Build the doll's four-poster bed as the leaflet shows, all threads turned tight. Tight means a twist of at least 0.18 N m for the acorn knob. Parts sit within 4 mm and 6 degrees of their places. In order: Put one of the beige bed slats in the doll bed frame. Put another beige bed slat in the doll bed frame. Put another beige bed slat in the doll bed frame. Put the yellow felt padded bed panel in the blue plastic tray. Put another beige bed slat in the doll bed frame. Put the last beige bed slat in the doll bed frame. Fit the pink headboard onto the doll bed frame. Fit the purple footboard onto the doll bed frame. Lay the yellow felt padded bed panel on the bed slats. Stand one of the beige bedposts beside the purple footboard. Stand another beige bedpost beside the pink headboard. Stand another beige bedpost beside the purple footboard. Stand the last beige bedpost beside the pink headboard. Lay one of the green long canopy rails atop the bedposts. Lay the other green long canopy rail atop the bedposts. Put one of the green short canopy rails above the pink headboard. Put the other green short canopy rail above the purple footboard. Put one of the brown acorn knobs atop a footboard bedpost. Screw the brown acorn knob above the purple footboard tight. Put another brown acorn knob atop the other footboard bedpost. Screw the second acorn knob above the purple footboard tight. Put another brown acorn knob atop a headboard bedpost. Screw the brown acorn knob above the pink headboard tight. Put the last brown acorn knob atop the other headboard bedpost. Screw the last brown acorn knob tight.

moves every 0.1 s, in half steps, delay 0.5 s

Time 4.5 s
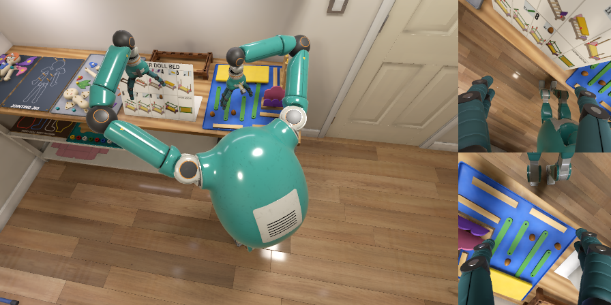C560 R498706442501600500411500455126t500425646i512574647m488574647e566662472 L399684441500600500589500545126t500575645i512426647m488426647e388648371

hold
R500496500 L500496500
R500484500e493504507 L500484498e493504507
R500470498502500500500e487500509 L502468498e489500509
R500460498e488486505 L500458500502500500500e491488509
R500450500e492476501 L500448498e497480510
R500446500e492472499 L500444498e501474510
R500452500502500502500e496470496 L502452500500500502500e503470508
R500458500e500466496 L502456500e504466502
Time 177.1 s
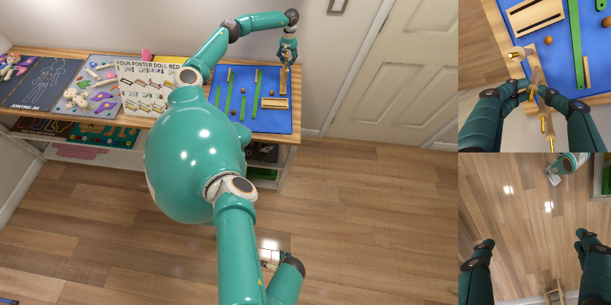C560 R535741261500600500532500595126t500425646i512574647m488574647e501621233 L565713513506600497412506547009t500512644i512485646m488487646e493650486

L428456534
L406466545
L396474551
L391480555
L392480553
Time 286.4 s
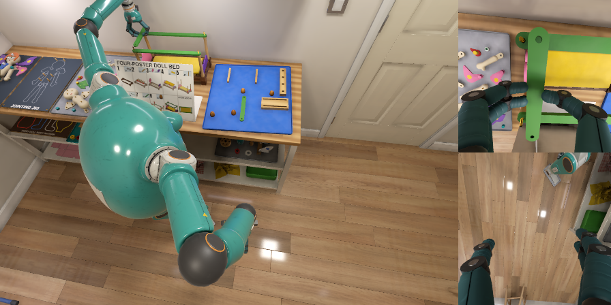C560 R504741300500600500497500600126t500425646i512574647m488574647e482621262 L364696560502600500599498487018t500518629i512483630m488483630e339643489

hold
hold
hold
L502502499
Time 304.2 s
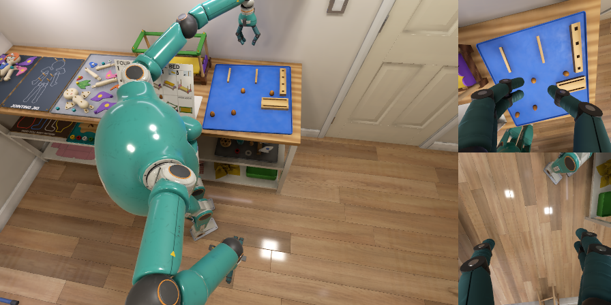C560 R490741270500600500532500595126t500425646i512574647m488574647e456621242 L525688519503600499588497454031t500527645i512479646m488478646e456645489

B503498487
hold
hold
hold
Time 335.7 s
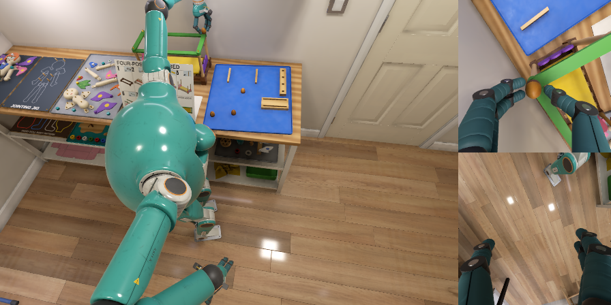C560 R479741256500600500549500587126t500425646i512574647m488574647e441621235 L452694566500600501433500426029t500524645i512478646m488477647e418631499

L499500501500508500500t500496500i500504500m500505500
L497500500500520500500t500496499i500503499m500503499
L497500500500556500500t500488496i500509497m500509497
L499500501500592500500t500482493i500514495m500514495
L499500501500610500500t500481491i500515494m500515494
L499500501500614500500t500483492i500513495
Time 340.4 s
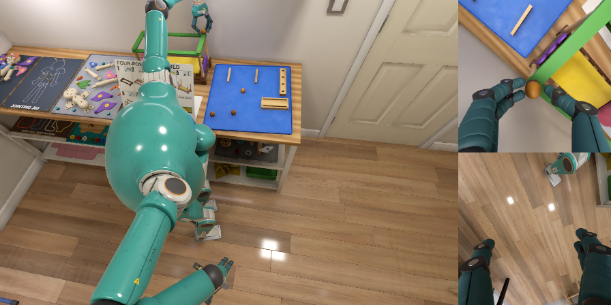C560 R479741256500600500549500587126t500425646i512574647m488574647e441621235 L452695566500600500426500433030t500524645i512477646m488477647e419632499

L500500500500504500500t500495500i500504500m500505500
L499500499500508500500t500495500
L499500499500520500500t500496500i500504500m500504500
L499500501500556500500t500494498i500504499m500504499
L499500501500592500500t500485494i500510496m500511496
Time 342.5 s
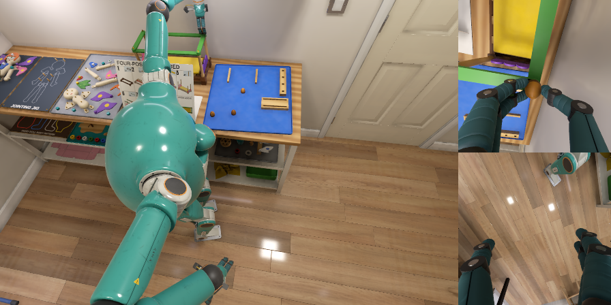C560 R479741256500600500549500587126t500425646i512574647m488574647e441621235 L452695567500600500521500598017t500517645i512482646m488483646e419635500

hold
hold
L500500500500494500500t500493497i500505498m500505498
L499500501500482500500t500498499i500502499m500502499
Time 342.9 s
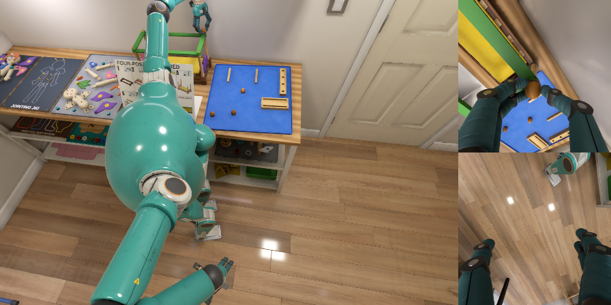C560 R479741256500600500549500587126t500425646i512574647m488574647e441621235 L453695567500600500584500554017t500517645i512482646m488483646e419635501

L497500500500446500500t500501500i500499500m500499500
L497500500500408500500t500502500i500498500m500498500
L499500499499390501500t500503500i500496500m500497500
L497500500499386501500t500503500i500496500m500496500
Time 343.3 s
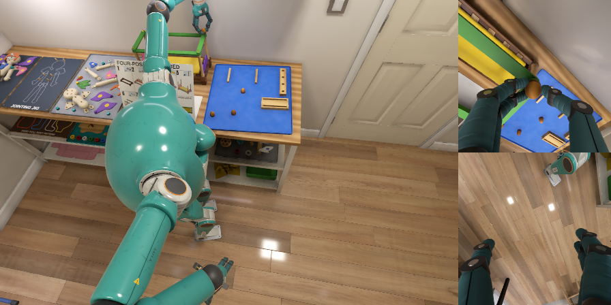C560 R479741256500600500549500587126t500425646i512574647m488574647e441621235 L453695567500600500586500552018t500518645i512482646m488483646e419634500

L497500500500386500500t500503500i500497500
L499500499500386500500
L500500497500386500500
L499498499500386500500t500501500m500499500
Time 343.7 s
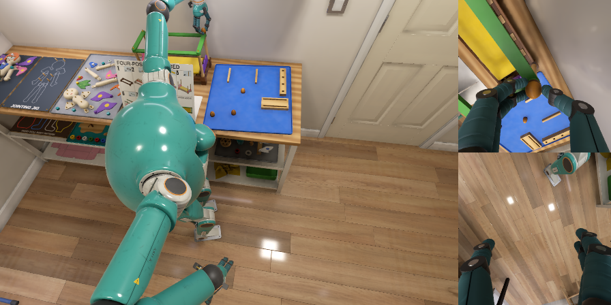C560 R479741256500600500549500587126t500425646i512574647m488574647e441621235 L452695567500600501552500585022t500520645i512481646m488481647e419634500

L499498499500386500500
L499500499499386499500
L500502497497386500500
L500500497499386501500
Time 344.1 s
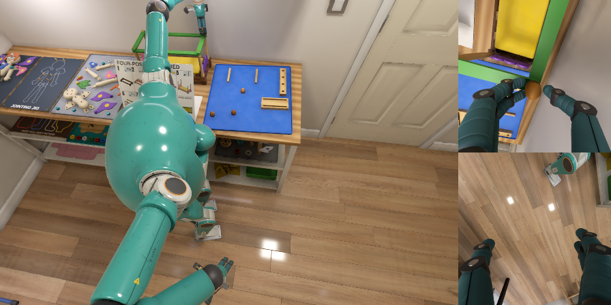C560 R479741256500600500549500587126t500425646i512574647m488574647e441621235 L452695567500600500470499595028t500523645i512478646m488478647e418633500

L501500499499386501500
L501500499500386500500
L501502499500386500500
L501498499500394500500
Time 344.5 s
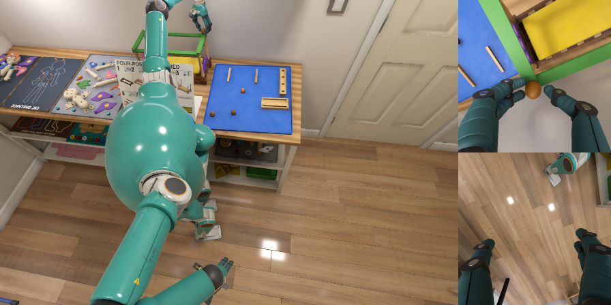C560 R479741256500600500549500587126t500425646i512574647m488574647e441621235 L452695566500600500408500540029t500524645i512477646m488477647e419632500

L501498499500434500500
L500500500500476500500
hold
hold
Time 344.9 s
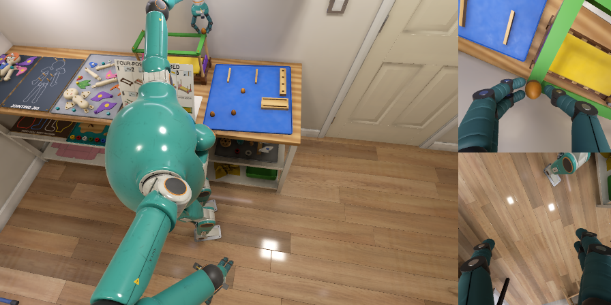C560 R479741256500600500549500587126t500425646i512574647m488574647e441621235 L452695566500600500409500458029t500524645i512477646m488477647e419631499

L500498500500502500500t500496500i500503500m500504500
L500498500500504500500t500495500i500504500m500505500
L499500501500508500500
L499502501500520500500t500496500i500504500m500504500
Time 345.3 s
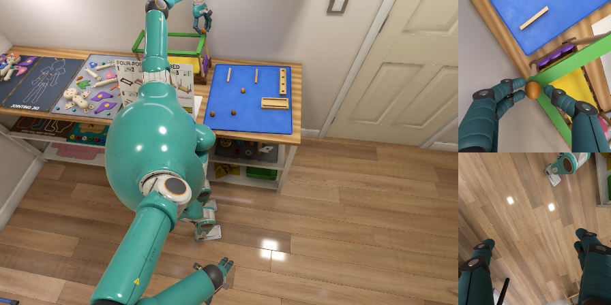C560 R479741256500600500549500587126t500425646i512574647m488574647e441621235 L452695566500600500433500425029t500524645i512477646m488477647e419631499

L499500501500556500500t500494498i500504499m500504499
L499500501500592500500t500483493i500512496m500513495
L499500501500610500500t500474487i500520492m500520492
L499500501501614499500t500478489i500518493m500517493
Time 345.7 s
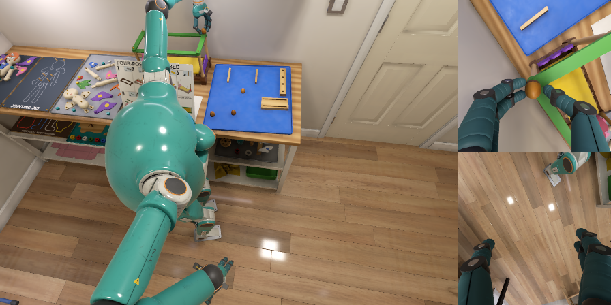C560 R479741256500600500549500587126t500425646i512574647m488574647e441621235 L452695566500600500431500428022t500520645i512480646m488481647e419631499

L499500501501614499500t500479490i500518493m500517493
L499498501500612500500t500481491i500517494m500516494
L500498503500612500500t500482492i500516494m500515494
L502500504501614499500
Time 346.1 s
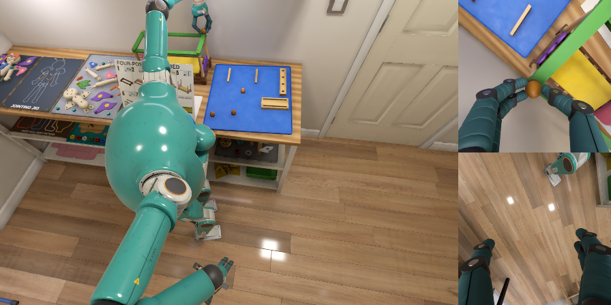C560 R479741256500600500549500587126t500425646i512574647m488574647e441621235 L452695566500600500405500468018t500517645i512482646m488483646e419632499

L501500501503614500500t500483493i500515495m500514495
L501500501503614500500
L503500503500614500500
L503500503500614500500t500483493i500514495m500513495
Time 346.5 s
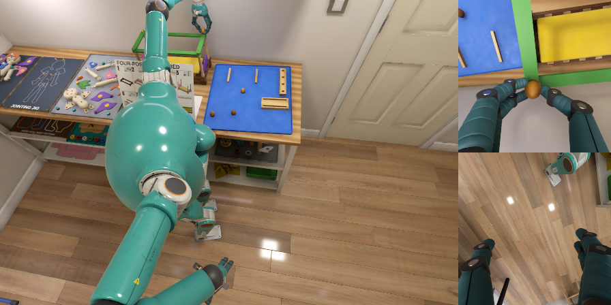C560 R479741256500600500549500587126t500425646i512574647m488574647e441621235 L452695567500600500413500550016t500516644i512482646m488484646e419634500

L503500500501612499500t500484493
L503500500501612499500m500512496
L503500500501614501500t500485494i500513496
L503500500500606500500
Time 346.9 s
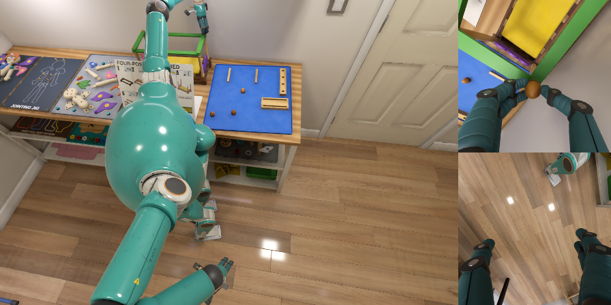C560 R479741256500600500549500587126t500425646i512574647m488574647e441621235 L452695567500600500490500600017t500517645i512482646m488484646e419635500

L501500499500566500500
L500500500501524499500
hold
L500500500500500500500t500486494i500512495m500511496
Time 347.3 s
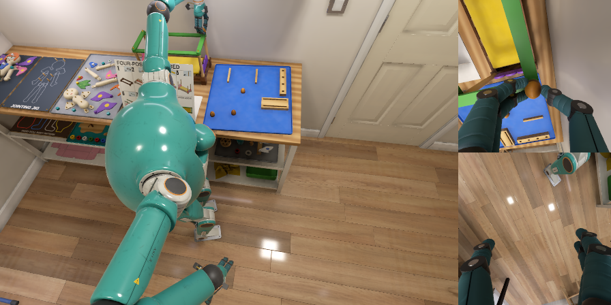C560 R479741256500600500549500587126t500425646i512574647m488574647e441621235 L453695567500600500560500580017t500517645i512482646m488484646e419635501

Lt500487495i500512496
Li500511496m500510497
Lt500490496i500508497m500508497
L500500500500494500500t500497499i500503499m500503499
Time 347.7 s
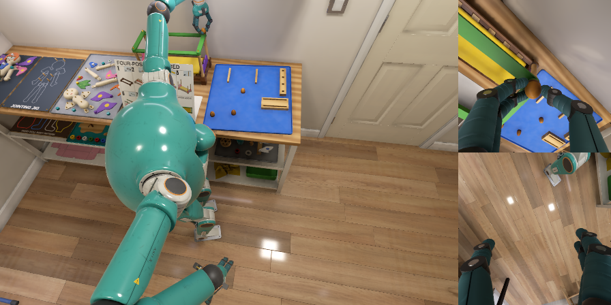C560 R479741256500600500549500587126t500425646i512574647m488574647e441621235 L453695567500600501587500550017t500517645i512482646m488484646e419635500

L500500500500482500500t500501500i500499500m500499500
L499500499500446500500t500502500i500498500m500498500
L497500500500408500500t500503500i500497500m500497500
L497500500500390500500t500503500i500497500m500497500
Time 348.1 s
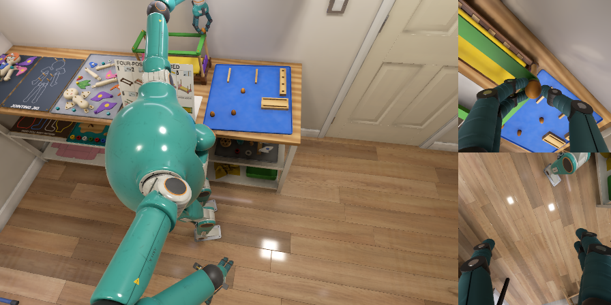C560 R479741256500600500549500587126t500425646i512574647m488574647e441621235 L453695567499600500586500550017t500517645i512482646m488484646e419635500

L497500500499386499500m500497500
L497500500497386500500i500499500
L497500500499386501500t500502500i500499500m500498500
L499500499499386501500
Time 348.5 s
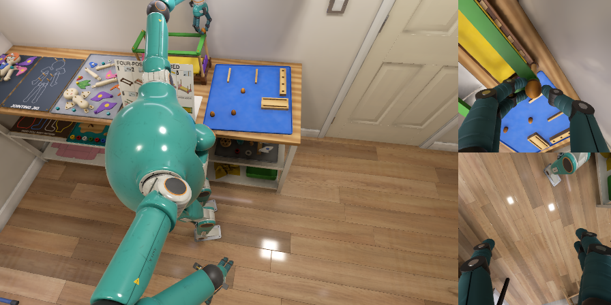C560 R479741256500600500549500587126t500425646i512574647m488574647e441621235 L453695567500600501552500585023t500520645i512480646m488481646e419634500

L500498497500386500500
L500500497500386500500m500499500
L499500499499386501500
L499500499499388501500
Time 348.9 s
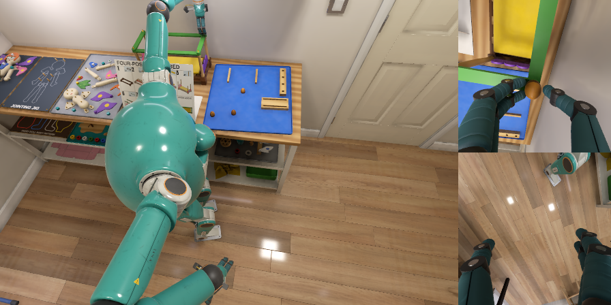C560 R479741256500600500549500587126t500425646i512574647m488574647e441621235 L452695567500600500480500598027t500522645i512478646m488478646e419634500

L499502499500386500500
L501500499500386500500
L503498497499386501500
L501500499499386501500
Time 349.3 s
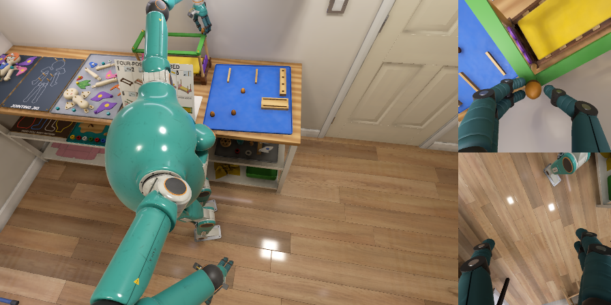C560 R479741256500600500549500587126t500425646i512574647m488574647e441621235 L452695567500600500413500550029t500524645i512477646m488477647e419633500

L501500499500394500500
L501500499500434500500
L500500500500476500500
hold
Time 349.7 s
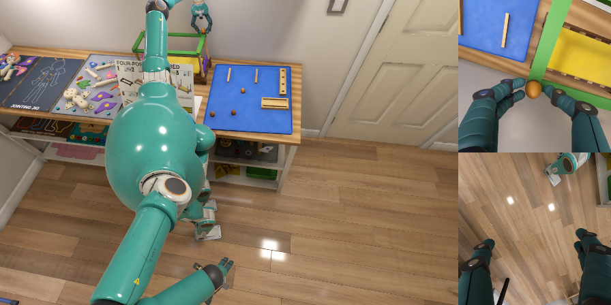C560 R479741256500600500549500587126t500425646i512574647m488574647e441621235 L452695566500600500405500468029t500524645i512477646m488477647e419632499

L500500500
hold
hold
Lt500496500i500504500m500504500
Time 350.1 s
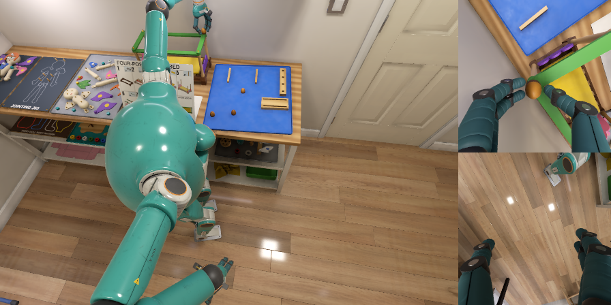C560 R479741256500600500549500587126t500425646i512574647m488574647e441621235 L452695566500600500433500426029t500524645i512477646m488477647e419632499

L499500499500504500500m500505500
L499500499500508500500t500495500i500504500
L497500500500518500500t500496500i500504500m500505500
L499500501500552500500t500498500i500501500m500501500
L499500501500586500500t500489496i500508497m500508497
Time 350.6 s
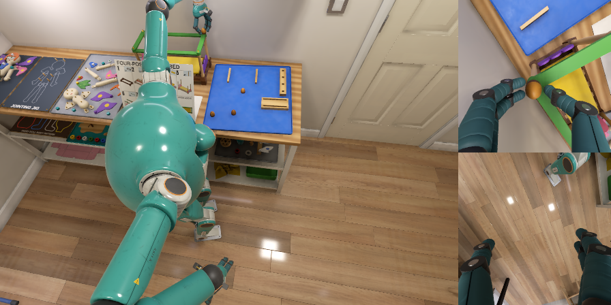C560 R479741256500600500549500587126t500425646i512574647m488574647e441621235 L452695566500600500433500426028t500523645i512478646m488477647e419631499

L499500501500600500500t500478490i500517493m500516493
L499500501501604499500t500475487i500521492m500519492
L500500503501604499500t500481491i500516494m500515494
L500498503500604500500t500481491i500517494m500516494
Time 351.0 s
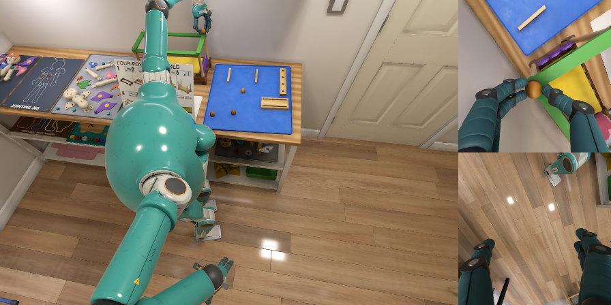C560 R479741256500600500549500587126t500425646i512574647m488574647e441621235 L452695566500600500420500441021t500519646i512481647m488482647e419631499

L500498503500604500500
L500498503501604499500
L500498503501604499500
L501498501501604501500
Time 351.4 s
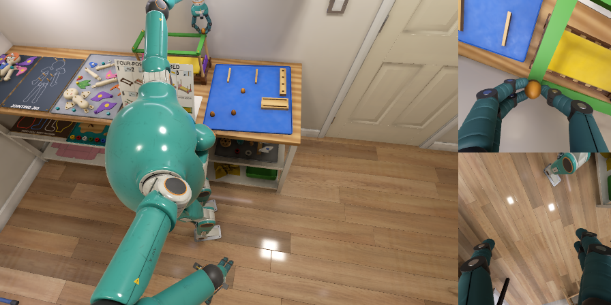C560 R479741256500600500549500587126t500425646i512574647m488574647e441621235 L452695566500600500401500513016t500516644i512483646m488483646e419632499

L501498501501604501500
L501500501500604500500
L503500500501604499500
L503498500501602499500
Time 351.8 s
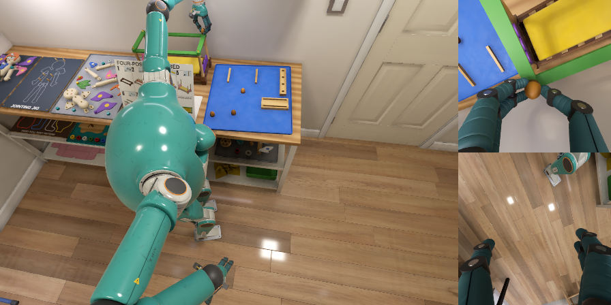C560 R479741256500600500549500587126t500425646i512574647m488574647e441621235 L452695567500600500431500572016t500516644i512483646m488483646e419634500

L501498501500586500500
L501500501500568500500
L500500500501560499500
L501500499500558500500
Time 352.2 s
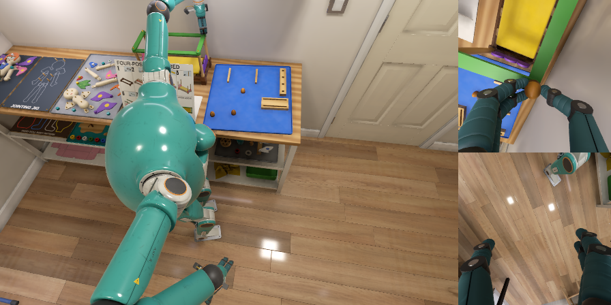C560 R479741256500600500549500587126t500425646i512574647m488574647e441621235 L452696567500600500501500600016t500516644i512483646m488484646e419634500

L501500499500558500500
L500500500500556500500t500478489i500519492m500518493
L499500501500536500500t500481491i500517493m500516494
Lt500479490i500518493m500517493
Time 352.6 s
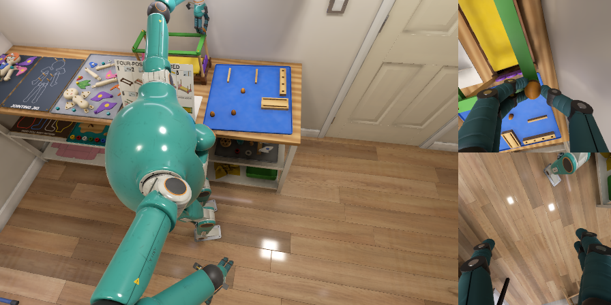C560 R479741256500600500549500587126t500425646i512574647m488574647e441621235 L453695567500600500557500582016t500516644i512483646m488484646e419635500

Lt500477488i500520492m500519492
Lt500474486i500522490m500521491
Lt500479490i500518493m500517493
L499498499500494500500t500493497i500506498m500506498
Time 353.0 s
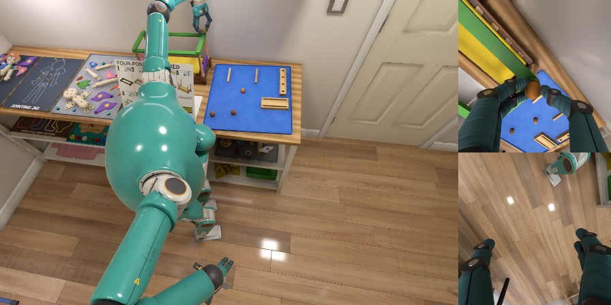C560 R479741256500600500549500587126t500425646i512574647m488574647e441621235 L453696567499600500586501551016t500516644i512483646m488484646e419636501

L499498499500482500500t500501500i500499500m500499500
L497500500500446500500t500502500i500498500m500498500
L499500501500408500500t500503500i500496500m500496500
L499500501500390500500
L497500500500388500500
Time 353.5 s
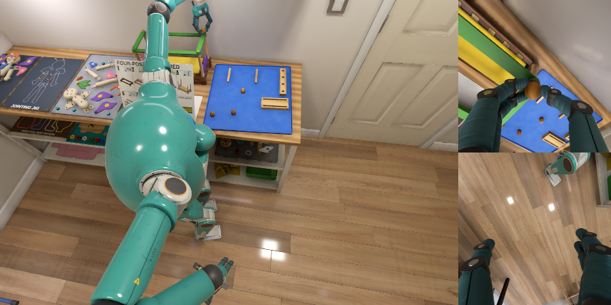C560 R479741256500600500549500587126t500425646i512574647m488574647e441621235 L453696567500600500586500551016t500516644i512483646m488484646e419635501

L499500499500388500500m500499500
L500500497500388500500
L499500499499388501500
L499498499499386501500
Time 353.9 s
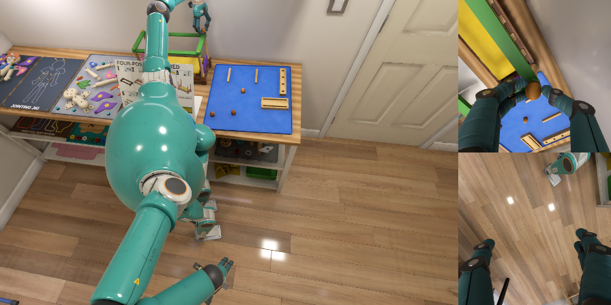C560 R479741256500600500549500587126t500425646i512574647m488574647e441621235 L452695567500600500552500585023t500520645i512481646m488480646e419635500

L499500499500386500500
L499500499500388500500
L499500499500388500500t500501500
L500500497499388499500
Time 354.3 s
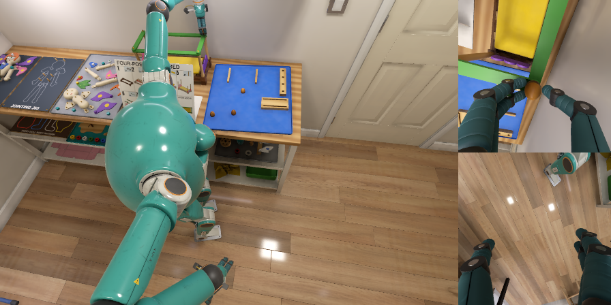C560 R479741256500600500549500587126t500425646i512574647m488574647e441621235 L452695567500600501471499596025t500521645i512479646m488479646e419633500

L500500497500386500500i500499500
L501500499499394501500t500501500
L501500499499434501500t500501500m500499500
L500500500500476500500t500502500
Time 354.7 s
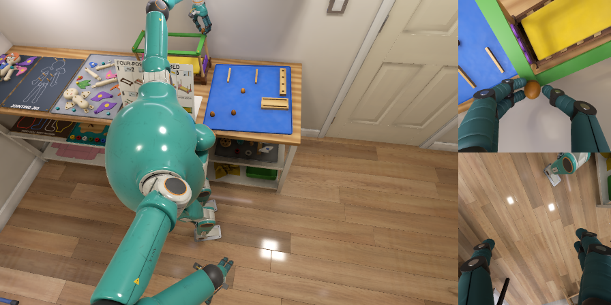C560 R479741256500600500549500587126t500425646i512574647m488574647e441621235 L452695567500600501405500533025t500521645i512479646m488479646e419632499

Lt500502501i500499501
hold
Lt500497501i500503501m500503501
L500502500t500495500i500505500m500504500
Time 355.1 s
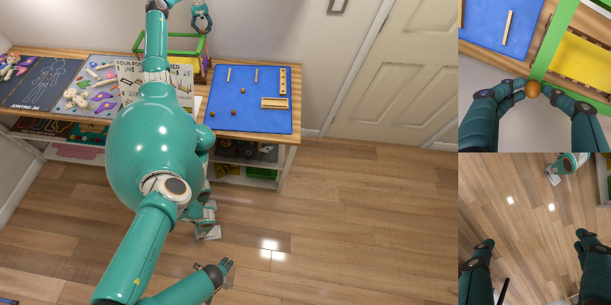C560 R479741256500600500549500587126t500425646i512574647m488574647e441621235 L452695566499600500406500466026t500522645i512478646m488479646e419632499

L501502499t500495500i500506500
Lt500495500i500506500m500505500
Lt500495500i500506500m500505500
Lt500495498i500505498m500503499
